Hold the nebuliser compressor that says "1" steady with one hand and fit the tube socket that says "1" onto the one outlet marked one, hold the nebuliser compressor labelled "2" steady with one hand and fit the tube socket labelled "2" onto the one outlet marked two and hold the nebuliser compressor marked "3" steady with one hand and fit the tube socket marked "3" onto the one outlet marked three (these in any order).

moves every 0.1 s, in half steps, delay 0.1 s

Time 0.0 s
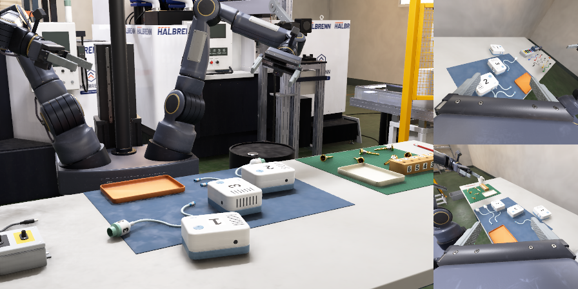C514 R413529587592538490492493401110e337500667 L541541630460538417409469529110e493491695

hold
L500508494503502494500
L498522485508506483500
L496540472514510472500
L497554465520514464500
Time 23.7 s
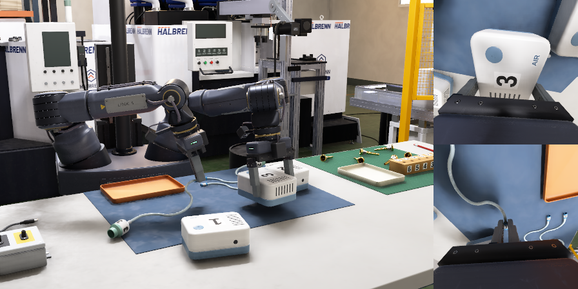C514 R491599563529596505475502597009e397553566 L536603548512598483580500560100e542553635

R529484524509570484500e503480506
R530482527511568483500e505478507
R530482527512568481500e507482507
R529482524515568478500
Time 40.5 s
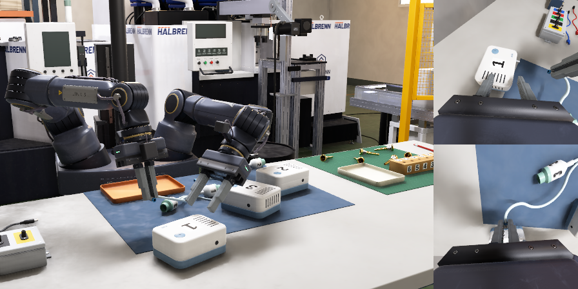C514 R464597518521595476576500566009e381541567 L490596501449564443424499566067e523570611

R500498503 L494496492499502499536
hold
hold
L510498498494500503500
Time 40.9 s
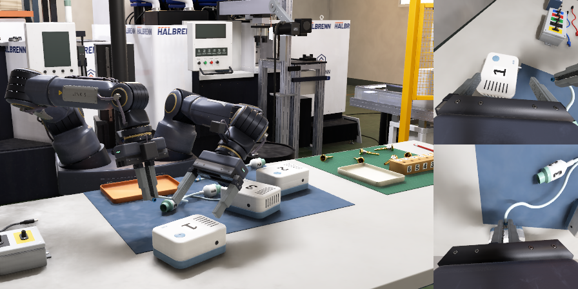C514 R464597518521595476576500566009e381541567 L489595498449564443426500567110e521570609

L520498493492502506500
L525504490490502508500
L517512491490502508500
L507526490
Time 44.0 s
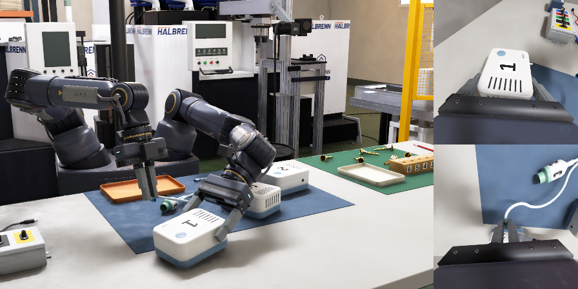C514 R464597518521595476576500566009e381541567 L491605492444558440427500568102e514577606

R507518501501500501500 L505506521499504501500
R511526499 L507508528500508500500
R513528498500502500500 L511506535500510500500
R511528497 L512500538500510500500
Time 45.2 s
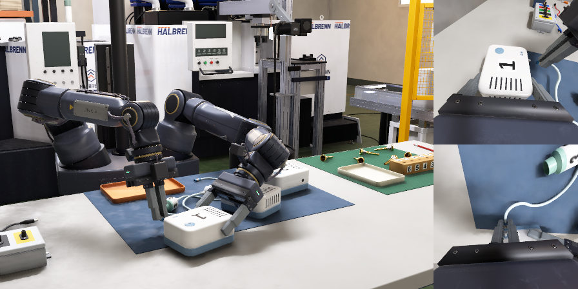C514 R469607514520595477576500564009e389547566 L495607505437556447435500576100e527582615

R500498503
hold
hold
R499498501
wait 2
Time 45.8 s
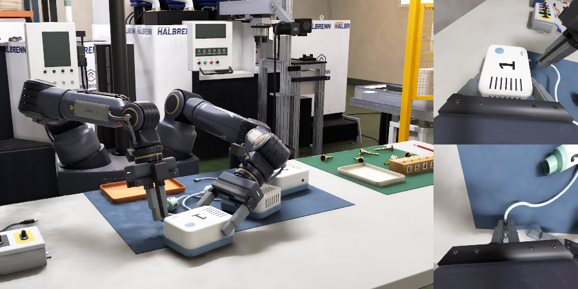C514 R470607514520595477576500565009e389547566 L495607505437556447436500576100e526582615

R497496497
R498494493499500499500
R505496486
R512498484
R511500488
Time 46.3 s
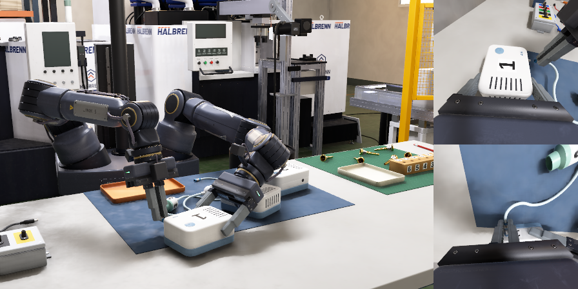C514 R470607512520595476576500565009e390548566 L495607505437556447435500576100e526582614

R505498494
R503498497 L497498506
R503496497497500500500 L496498504499502499500
R504496496 L495500506500504500500
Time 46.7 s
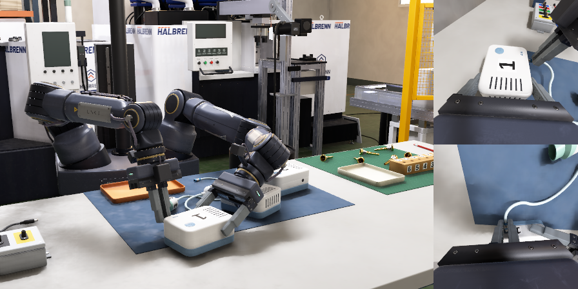C514 R472607510520595476576500565009e393549566 L495607505437556447435500576100e526582615

R505496494 L490500508501508499500
R507496493497500497500 L489500509
R508496491 L486500509500510500500
R509496490 L485500511
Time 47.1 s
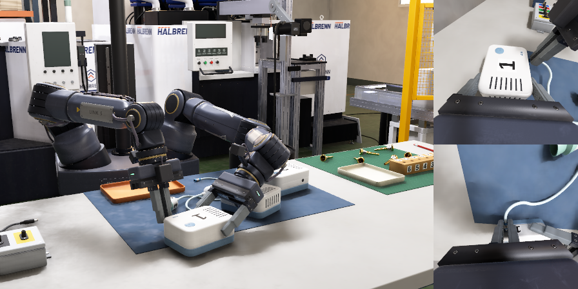C514 R472607509520595476576501565009e395549566 L495607505437556447435500576100e526582614

R511496488496500496500 L481500512501514499500
R511496488 L479500514
R508494491 L478500515500514500500
hold
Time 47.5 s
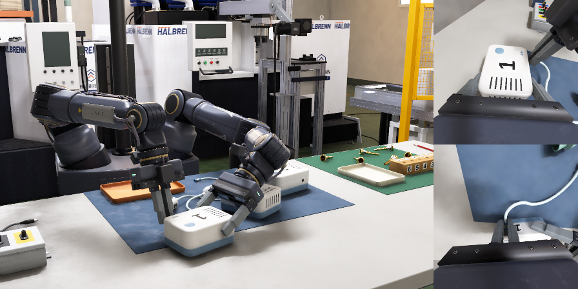C514 R473607508520595476576501565009e397550567 L495607505437556447435500576100e526582615

hold
R504496496 L484500512501512499500
R501496499497500497500 L489500509500508500500
R500498500 L495498506500504500500
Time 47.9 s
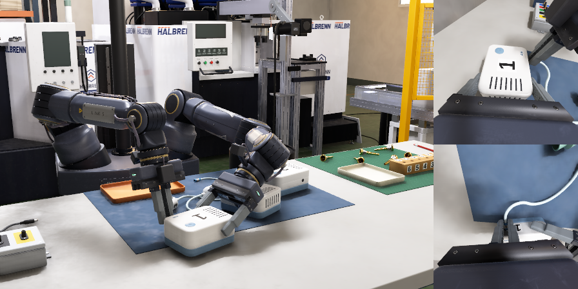C514 R473607508520595475576501565009e396550567 L495607505437556447435500576100e526582615

R497498503501500499500 L500498503499500499500
L503498503
hold
L500498503
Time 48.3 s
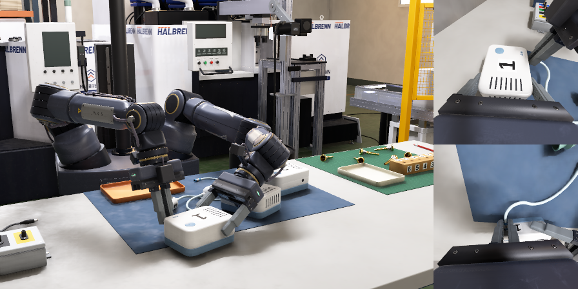C514 R473607508520595476576500565009e396550566 L495607505437556447435500576100e527582615

R499498501 L499498504
L499498504499502499500
hold
hold
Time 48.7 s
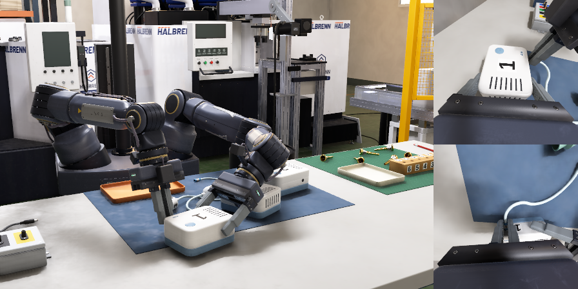C514 R473607508520595476576500565009e396550566 L495607505437556446435500576100e527582615

R499498501500500500515 L499500504501500499510
hold
L499500504499502499500
hold
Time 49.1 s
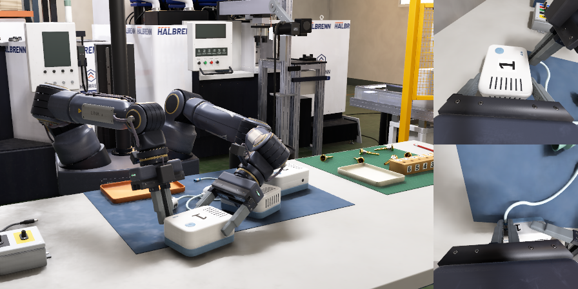C514 R473607508520595477576500565009e396550567 L495607505437556447435499576100e527582615

hold
hold
R497496503 L499496501
R493486507e493500499 L502486504
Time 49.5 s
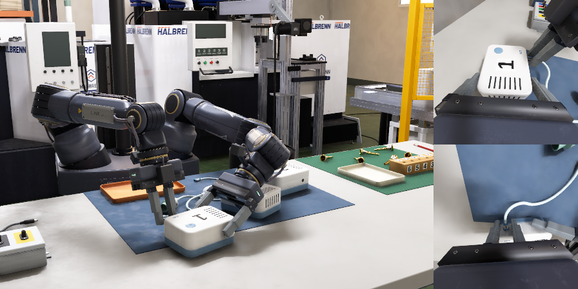C514 R473607508520595476576500565024e396550567 L496608505437556447436500577110e527582615

R488470513e484490499 L505474510e503494500
R483454522e476476502 L511456515e507486504
R477440528e471464506 L516444518e513476506
R470430535e464458507 L519434520e515468508
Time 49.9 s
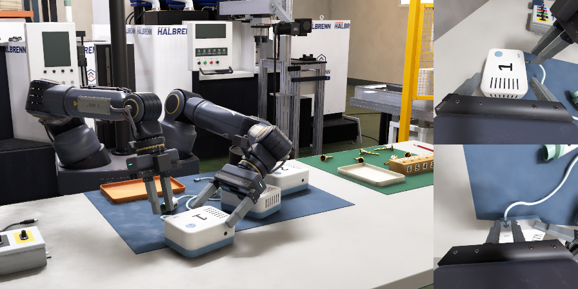C514 R470598512520595476576500565024e391545567 L498600508437557447436500577110e529579616

R469428537 L519436520e512470508
R480452525 L512456514
R491482510500500500500
R499498501
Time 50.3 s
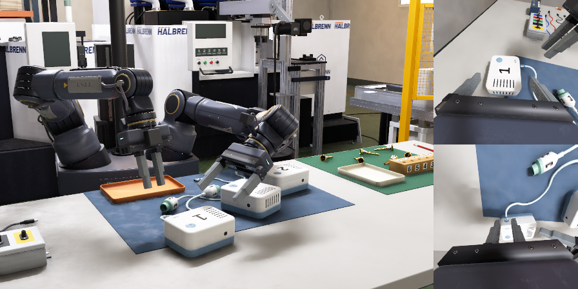C514 R466589517520595476576500565024e386539568 L501591510437557447436500577110e531574618

hold
L499498504
L502500521501500499500
L510502542503500497494
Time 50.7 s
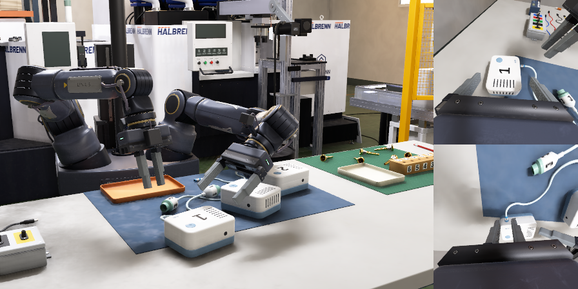C514 R466589516520595476576500565024e386539568 L501591510437557447436500577110e531574618

L519504574505500494500
R499498507500502500500 L526502599507500493489e563508582
R504502531503514500500 L528504615507500493500e564510593
R512508557506528500500 L528502618507500493493e557504598
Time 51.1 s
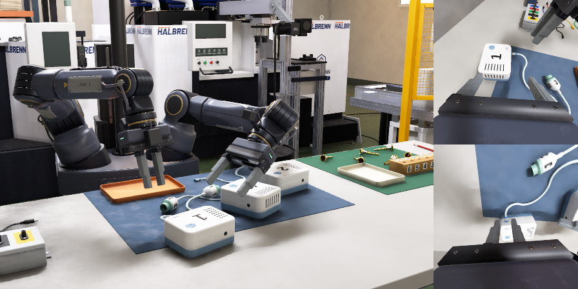C514 R467589519520595476579499562024e385538569 L506593529440562449435500576099e545576635

R521514587509540502500 L528502618507500493500e550492600
R522516604510550501500 L529500616508500491495e540492596
R525516612510554501500 L529502616508502491500
R525518612510554501500 L526500616507502493496
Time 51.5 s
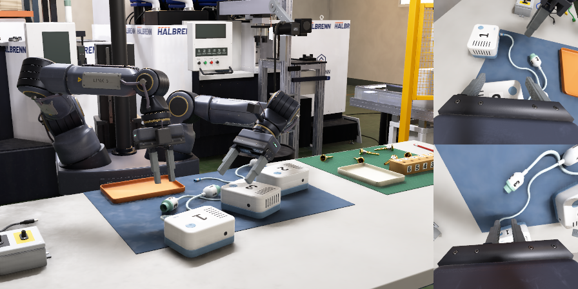C514 R471592538511597477594497533024e389532572 L512593553444568452435501576090e554574656

R525520612509554502500e545484519 L526502616508500494500e520490600
R522516609506556503500e546488521 L528500615508500494495e513492596
R523516611504556501500e552488523 L529498613508500491500e506490597
R523516614503556503500e559488527 L529498616508502491496e500488600
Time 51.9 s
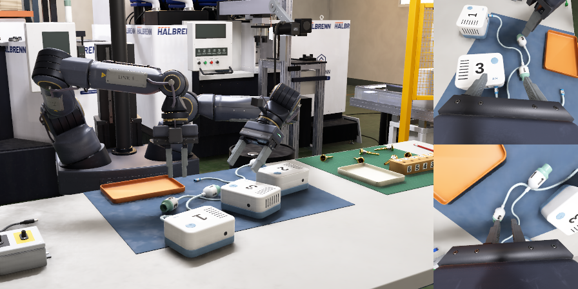C514 R476596558502598479600498499024e396529575 L518594574448572455435500576081e557573673

R523516611503554503500e562490530 L526500613507502493500e493490599
R523518611500556503500e567494534 L528500615507500493495e486492601
R525518612500556503500e570498537 L528500615508500491500e479492600
R524518614497556503500e573500542 L528498615508500491495e473492597
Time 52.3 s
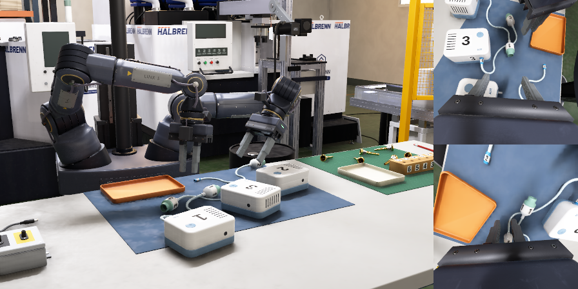C514 R482600581492598481592500460024e408527581 L524594597452577458434501575072e555571694

R525516609496554504500e571502546 L526498613507502493500e467496595
R523516611496554504503e573504551 L528500618507502493496e460498597
R520514594494546503500e561506545 L528506615507500493500e455502591
R515510576494538503500e548508539 L529512613508500491495e449506589
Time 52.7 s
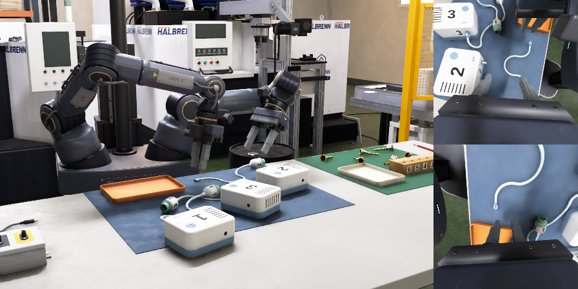C514 R487603604482597483570501429024e423527591 L530595621457582462435501576063e549570715

R508506542497522500500 L528522609510500492500e449512583
L526528605508500494500e445514572
L519524583505500494500e452514559
L514516559e465510538
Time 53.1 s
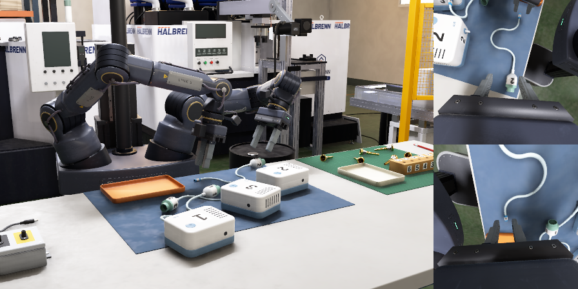C514 R489605612479596484560500420027e430528596 L536600643461586466434500575058e537572733

L506506529503502497500e484502518
Le497500503
L499498501
hold
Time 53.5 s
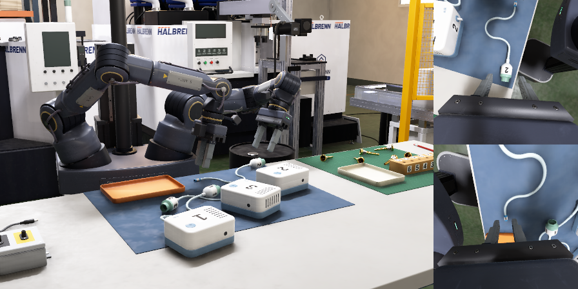C514 R489605611479596484560500420027e430528596 L537601648463587467435500576058e533573738

L499498501
hold
R496508499 L494508497
R493528496501498499500 L487522494500502500500
R488542495 L481534488500504500500
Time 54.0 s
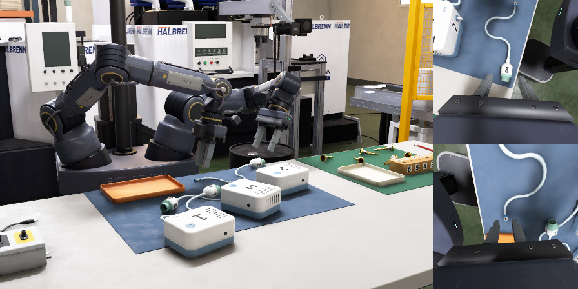C514 R489606611479597484560500420027e429529595 L537603648462587468435500576058e533574737

R487542494 L480536487500506500500
R490534496 L480536487499506501500e505530491
R494524497 L478538488499506501500e504532493
R496512499 L484528491500504500500e504522493
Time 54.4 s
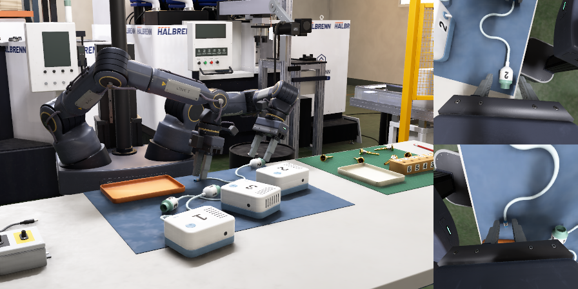C514 R487614610480597485561500421027e430531593 L533610645460586469438500578058e534579736

L490514496e501508499
hold
hold
R499500501500500500473 L499498501500500500471
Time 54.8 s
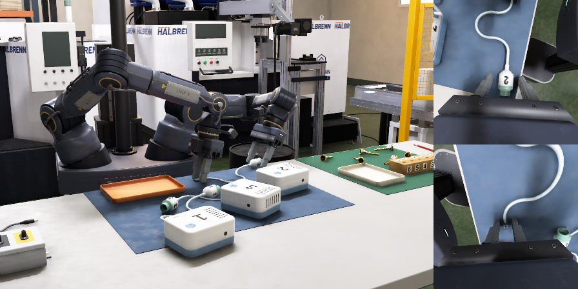C514 R487615610480597484561500421027e430531593 L531614644460586470439500579058e534580736

hold
L497498500
hold
hold
R496500502
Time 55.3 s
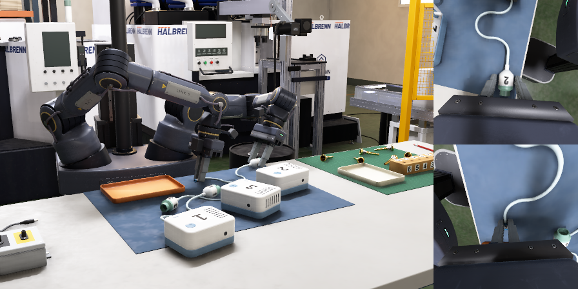C514 R487615610480597484561500421009e430531593 L531613644460586470439499579031e534580735

hold
hold
R497490500 L499494501499500499497
R497472500 L499488501
R499456501 L499482501
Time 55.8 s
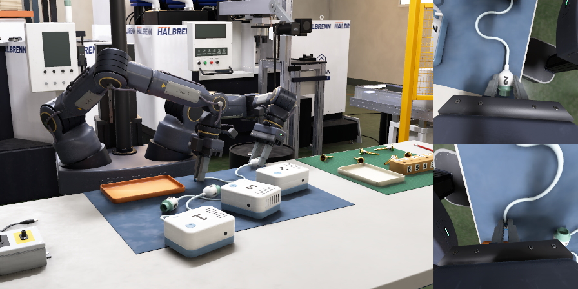C514 R487613610480597485561500421009e429530593 L531613644460586469439500579031e534579736

R497452503e492484503 L497482500
R499462501 L497484500
hold
hold
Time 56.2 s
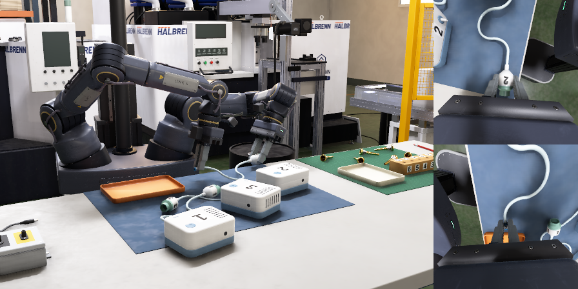C514 R487606610480597485561500421009e427528594 L531610644460586469439500579031e535578735

hold
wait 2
R510498501504482496500 L527498497501496499500e508502491
R524498500508464491500 L555498493506494497500e519494479
R540498498511448488500 L570498488506492497500e523490475
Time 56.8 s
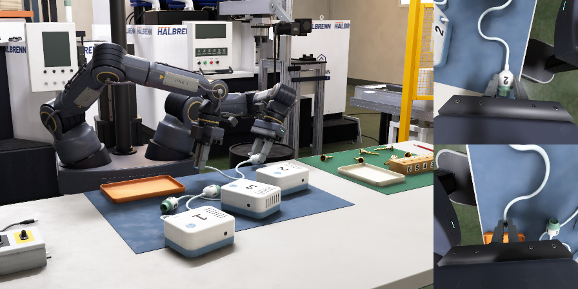C514 R488606610483597485567500426009e427528593 L535610644461587469437500578031e536577733

R547498496511438485500 L569498487504492496500e520488478
R552498499509430484500 L570500488503490494500e520492475
R551496501506430481500 L569498490503490494500e519490477
R552496499503430481500 L569498490504490496500e520488472
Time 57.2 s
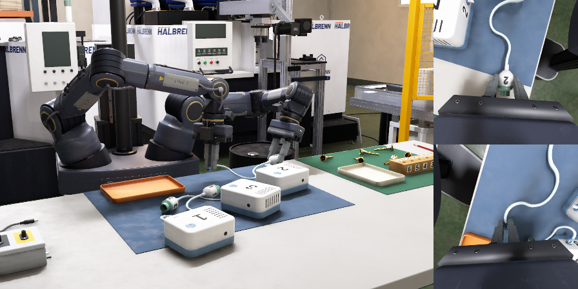C514 R499606609499599487592497462009e427532590 L550610641465589470433499574031e541575728

R551496498501428482500 L570496488504490496500e523492466
R552496499496430480500 L570498488501492496500
R551498498493430480500e502526489 L565502489501492496500
R552494499489430479500e501528490 L541508494501494496500
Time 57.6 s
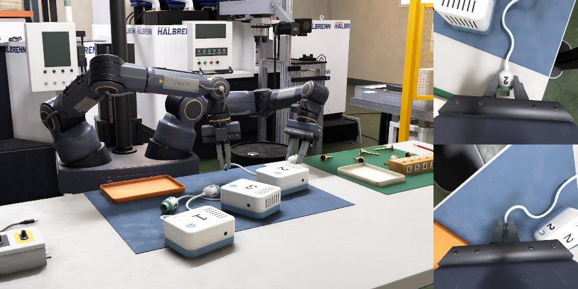C514 R510605609517598491598484512009e427536587 L565610639469590469428499570031e545573722

R550496499488432481500e502530489 L513516498
R541494500486444482500 L499514501
R533496500488456486500 L497510500500500500525
R518498501492474490500
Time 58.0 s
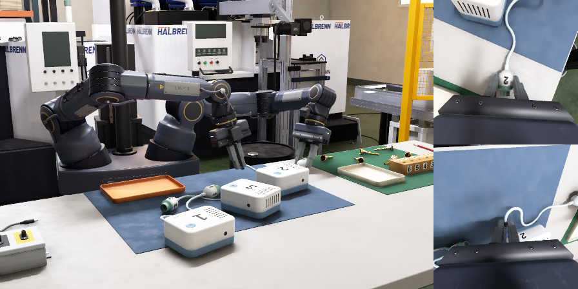C514 R519605608532595494583476550009e427540585 L568613638471591469427500568031e545575721

hold
hold
hold
R497498500
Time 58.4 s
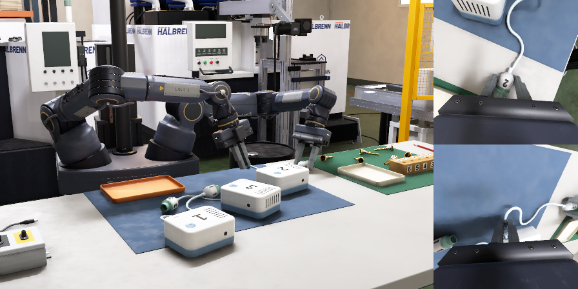C514 R522604608536593495575474560009e427541585 L569613638471591469427500568054e545575721

L499496501500500500504
L499486504
L502472507500500500507
L506454511
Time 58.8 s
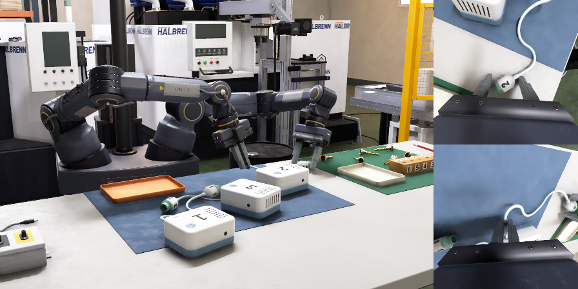C514 R522604608536593495576474560009e427541585 L569612638471591470427499568066e545573721

L507444507501500499511
L495444482501502496500
L482454448503506494509e521476459
L467470421507508493500e531478433
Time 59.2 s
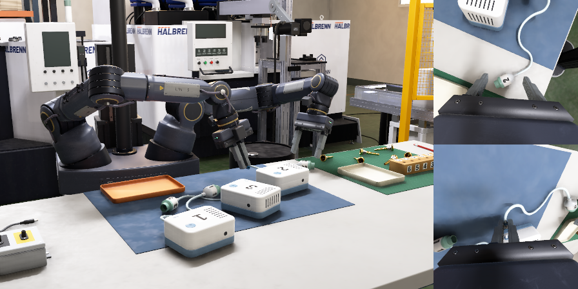C514 R522604608536593495576474560009e427540585 L569601636472591470428500569085e547566717

L460480407508510491510e532480424
L457486401508510491500e530478414
L459484403505510491509e526476410
L457486401505510491500e521478403
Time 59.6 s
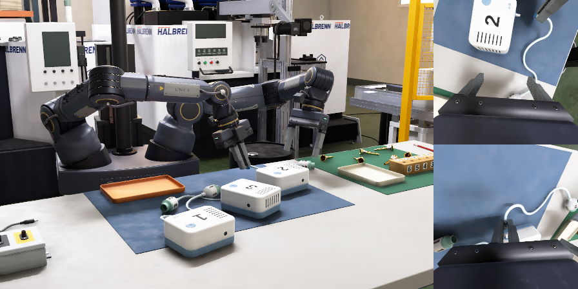C514 R522604608536593495576474560009e427541585 L563598620475594477432500573097e552563705

L459486406505508491504e515480403
L467488424505506494500e509486419
L476492449504506496500e504490439
L488496475e501496469
